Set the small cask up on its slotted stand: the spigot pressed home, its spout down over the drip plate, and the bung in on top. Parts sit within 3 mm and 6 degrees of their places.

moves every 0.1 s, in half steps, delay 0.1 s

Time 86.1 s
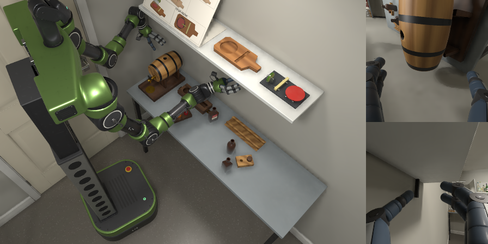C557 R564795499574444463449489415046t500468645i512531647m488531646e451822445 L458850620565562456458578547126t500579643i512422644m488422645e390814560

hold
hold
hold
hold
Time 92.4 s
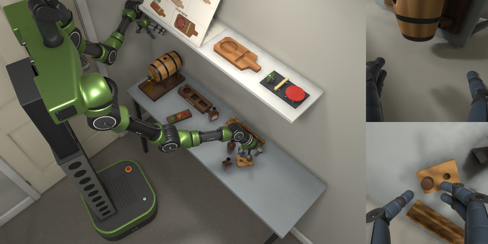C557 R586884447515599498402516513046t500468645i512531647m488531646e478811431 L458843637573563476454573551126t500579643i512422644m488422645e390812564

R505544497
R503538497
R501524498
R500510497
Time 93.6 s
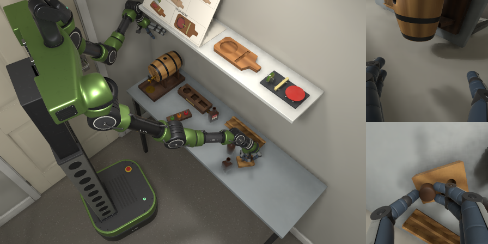C557 R588893447516599498402516513024t500479645i512520646m488520646e485805432 L458844637573563476454573551126t500579643i512422644m488422645e390812564

Rt500524488i500483493m500483493
Rt500520490i500482493m500485494
Rt500522490i500479492m500482493
Rt500521491
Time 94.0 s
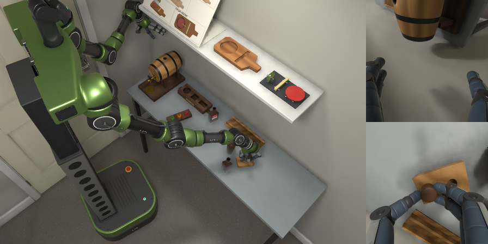C557 R588893447516599498402516513018t500483642i512520645m488518644e485806432 L458844637573563476454573551126t500579643i512422644m488422645e390812564

hold
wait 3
R497496497
hold
Rt500519493i500480493m500484494
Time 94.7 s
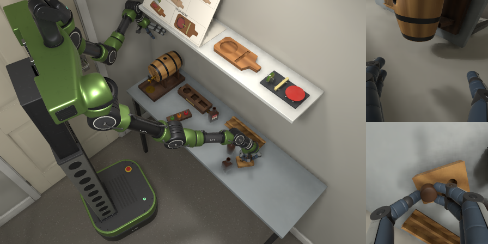C557 R588893447516599498402516513018t500483642i512519645m488517644e484806432 L458844637573563476454573551126t500579643i512422644m488422645e390812564

Rt500513496i500485495m500489496
hold
hold
R497482497
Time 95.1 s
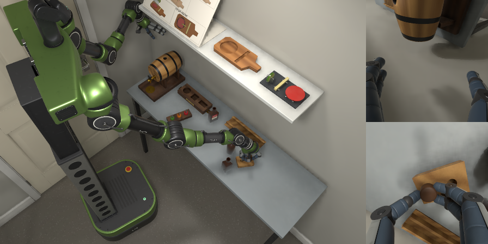C557 R588893447516599498402516513019t500482643i512519645m488517644e484806432 L458843637573563476454573551126t500579643i512422644m488422645e390812564

R498466499
R502438504497500500500
R506416515495500503500
R506404549491496505500
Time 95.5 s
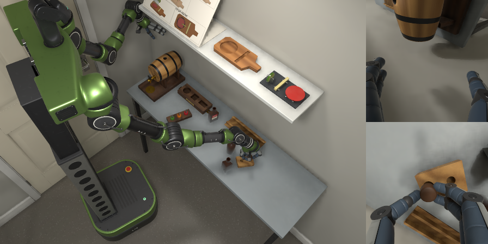C557 R588888447516599498402516513019t500482643i512519645m488517644e482808431 L458844637573563476454573551126t500579643i512422644m488422645e390812564

R500410585488490508500
R486430618487486510500t500515494i500484494m500487495
R472450632490484510500
R455468637491482508500
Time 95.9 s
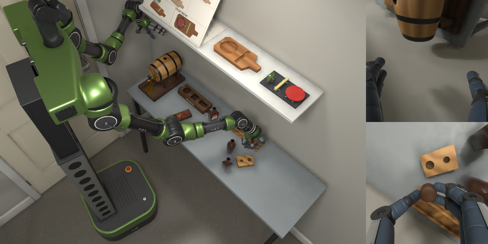C557 R588873460512599492401513507019t500482643i512519645m488517644e483806438 L458843636573563476454573551126t500579643i512422644m488422645e390812564

R445476636495482506500m500488496
R437480634496480505500
R433482632496480505500
R429482631497480503500
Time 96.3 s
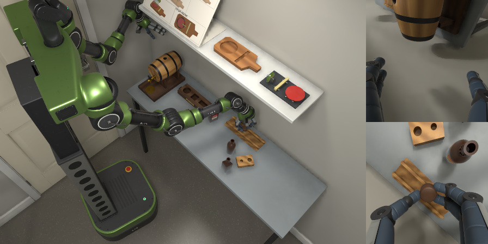C557 R579868484509599488400509496019t500482643i512519645m488517645e481803449 L458844637573563476454573551126t500579643i512422644m488422645e390812564

R428482629497482503500
R424482627500482503500
R420482623500480503500
R417480621500480503500
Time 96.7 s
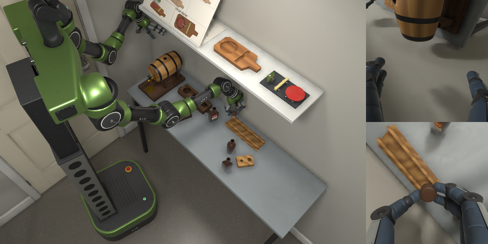C557 R567865507509599487402507484019t500482643i512519645m488517645e476802459 L458844637573563476454573551126t500579643i512422644m488422645e390812564

R414478618502480501500
R411476615503482503500
R407474613503482503500
R404472610503480503500
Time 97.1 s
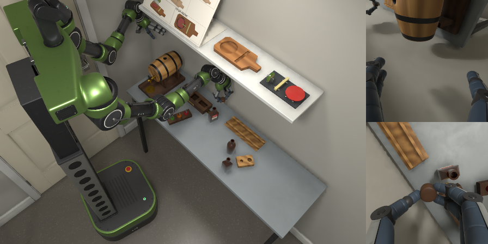C557 R554862526510599489404506473019t500482643i512519645m488517645e470801467 L458844637573563476454573551126t500579643i512422644m488422645e390812564

R401472608504480501500
R399472604504480501500
R396470601504482501500
R393468599504482501500
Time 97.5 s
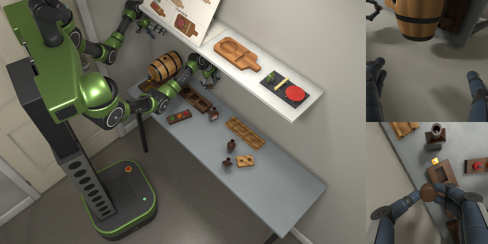C557 R534857549510599492408506461019t500482643i512519645m488517645e463799475 L458844637573563476454573551126t500579643i512422644m488422645e390812564

R390468593506482502500t500514495m500487495
R387466591506482502500
R385464587507482501500
R382462584507480501500
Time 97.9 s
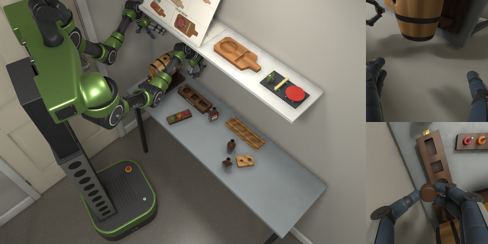C557 R517853564510599495412506452019t500482644i512519645m488517645e455797482 L458844637573563476454573551126t500579643i512422644m488422645e390812564

R380464577507480504500
R379464574507482504500
R380462570507482504500t500513495i500485494m500489495
R385464561506484502500
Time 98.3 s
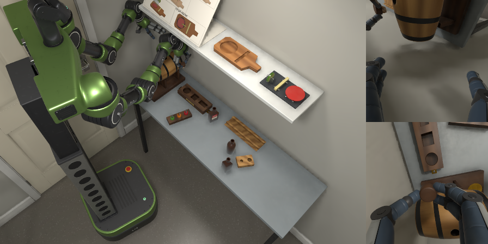C557 R494846581509600501419508442019t500482644i512519645m488516645e446794488 L458844637573563476454573551126t500579643i512422644m488422645e390812564

R397468550506486502500
R418474537506488502500
R438480525
R456486516503494503500
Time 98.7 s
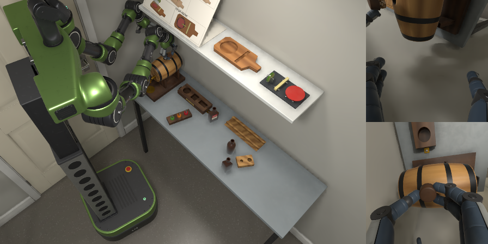C557 R475840591508600505425509435019t500482644i512518645m488516644e439791492 L458844637573563476454573551126t500579643i512422644m488422645e390812564

R468490510
R481492505502496501500
hold
hold
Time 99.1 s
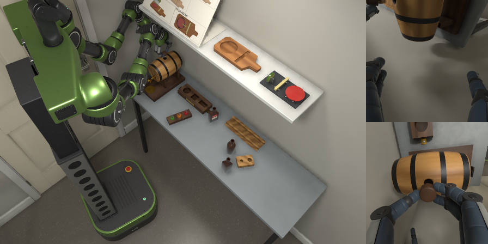C557 R469839594507600506427509433019t500482644i512518645m488516644e436790493 L458844637573563476454573551126t500579643i512422644m488422645e390812564

hold
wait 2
R502498494
hold
hold
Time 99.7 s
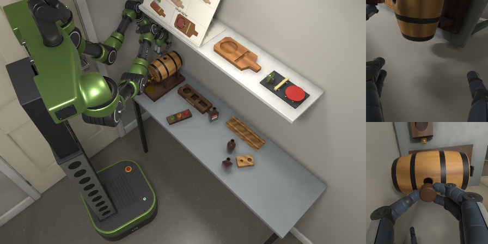C557 R469838594507600507427509432019t500482644i512518645m488516644e436791493 L458844637573563476454573551126t500579643i512422644m488422645e390812564

hold
R499500494
R499504494
R499508494
R500510497
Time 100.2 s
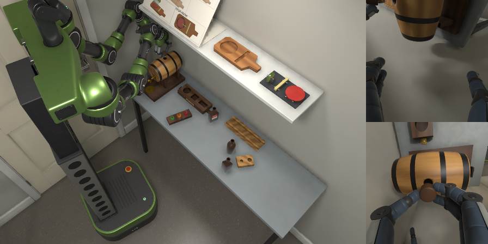C557 R469839594507600507427509432019t500482644i512518645m488516644e436791493 L458844637573563476454573551126t500579643i512422644m488422645e390812564

R500510497
R500510497
R498508496
R498510496
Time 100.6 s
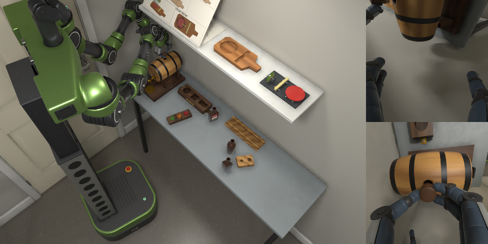C557 R469841594507600507427509432019t500482644i512518645m488516644e436791493 L458844637573563476454573551126t500579643i512422644m488422645e390812564

R498510496
R499510494
R499510494
R498510496
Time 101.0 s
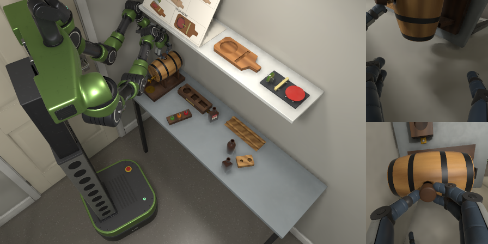C557 R469843594507600507427509432019t500482644i512518645m488516644e436791493 L458844637573563476454573551126t500579643i512422644m488422645e390812564

R498510496
R500508497
R500508497
R498510496t500513496m500488495
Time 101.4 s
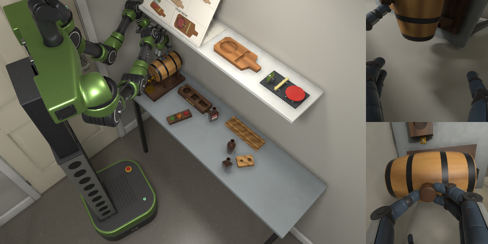C557 R469845594507600507427509432019t500482644i512518645m488516644e436791493 L458844637573563476454573551126t500579643i512422644m488422645e390812564

R498510496
R498508496
hold
Rt500515495m500490496
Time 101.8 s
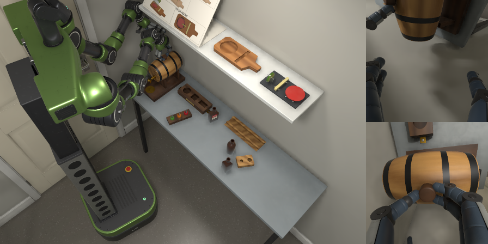C557 R469847594507600507427509432019t500481644i512517645m488515644e436791493 L458844637573563476454573551126t500579643i512422644m488422645e390812564

hold
hold
Rt500510497i500491497m500493498
Rt500502499i500498499m500498499
Rt500499500i500501500m500501500
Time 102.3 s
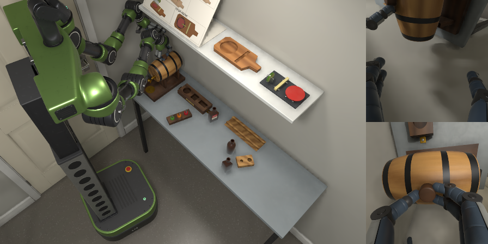C557 R469847594507600507427509432019t500480645i512517645m488515644e436791493 L458844637573563476454573551126t500579643i512422644m488422645e390812564

Rt500498500i500502500m500502500
Rt500497500i500503500m500504500
Rt500495500i500506500m500506500
Rt500491500i500509501m500510501
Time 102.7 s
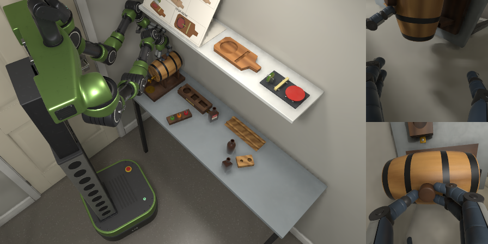C557 R469847594507600507427509432024t500477645i512520645m488518644e436791493 L458844637573563476454573551126t500579643i512422644m488422645e390812564

Rt500493500i500510502m500509502
Ri500510502m500507502
Ri500510502
R499496494m500504501
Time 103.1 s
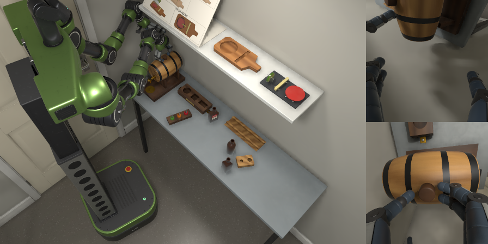C557 R469847594507600507427509432040t500470645i512526645m488526645e436791493 L458844637573563476454573551126t500579643i512422644m488422645e390812564

R499480494i500507502
R498468496504500495500i500506501
R495466496511500483500i500499500
R491478492520500470500i500496499m500499500
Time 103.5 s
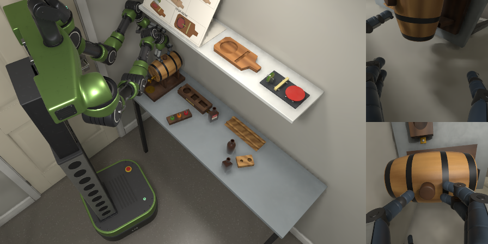C557 R469846594507600507427509432046t500469645i512535647m488530647e436792493 L458844637573563476454573551126t500579643i512422644m488422645e390812564

R485486490525498461500i500495499
R479486485530498457500
R472476480531496459500
R470458473531496466500
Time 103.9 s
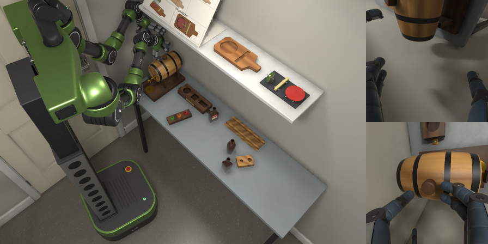C557 R468841593527594520432533435044t500469645i512531646m488530647e430802484 L458844637573563476454573551126t500579643i512422644m488422645e390812564

R471434469521498484500
R477420468511502499500
R482426475505502507500
R487448481501502506500
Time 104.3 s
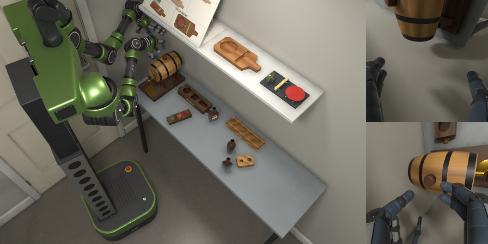C557 R463832589538586534438551440044t500469645i512531646m488530647e426811475 L458843637573563476454573551126t500579643i512422644m488422645e390812564

R493472489
R495486493
hold
hold
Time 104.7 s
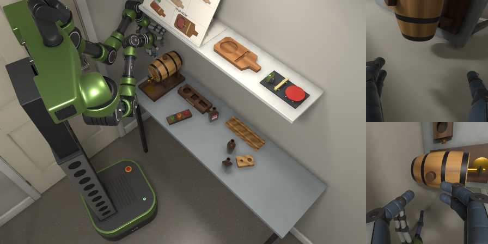C557 R462825587536587534436549441044t500469645i512531646m488530647e425811475 L458844637573563476454573551126t500579643i512422644m488422645e390812564

R500498497502500501500
hold
hold
hold
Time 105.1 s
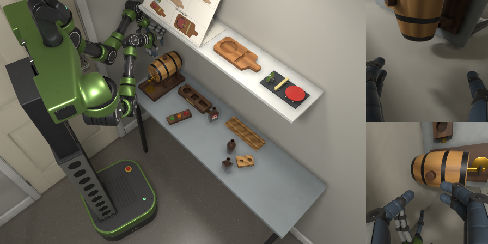C557 R461825587536587534436549441044t500469645i512531646m488530647e426811475 L458844637573563476454573551126t500579643i512422644m488422645e390812564

hold
hold
hold
hold
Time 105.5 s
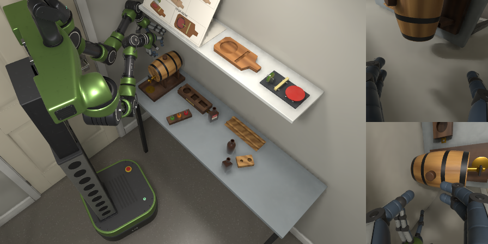C557 R461825587536587534436549441044t500469645i512531646m488530647e426811475 L458844637573563476454573551126t500579643i512422644m488422645e390812564

hold
hold
hold
hold
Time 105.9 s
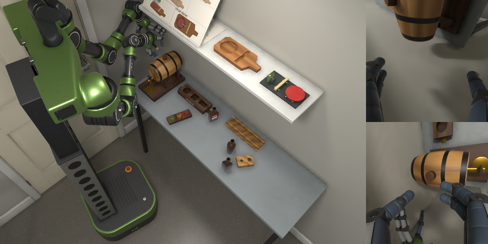C557 R461825587536587534436549441044t500469645i512531646m488530647e426811475 L458844637573563476454573551126t500579643i512422644m488422645e390812564

done
